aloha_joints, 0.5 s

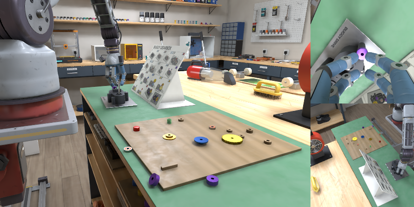R joints -59 51 86 -7 44 25, 568 533 81, 7 -5 -100, 78 63 2, 11, tips 19 -13 146, 18 13 146, -18 12 146, -18 -12 146. Torso joints 520. Base. Camera 288 -566 289, 39 88 -27, 91 -41 0
[-1.025, 0.884, 1.505, -0.126, 0.765, 0.441, 0.08, 0.019, -0.013, 0.146, 0.018, 0.013, 0.146, -0.018, 0.012, 0.146, -0.018, -0.012, 0.146, 0.520, 0.000, 0.000, 0.000]

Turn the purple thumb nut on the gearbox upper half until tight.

[-1.012, 0.877, 1.520, -0.062, 0.666, -0.733, 0.12, 0.019, -0.016, 0.147, 0.018, 0.016, 0.146, -0.018, 0.015, 0.146, -0.018, -0.015, 0.147, 0.520, 0.000, 0.000, 0.000]
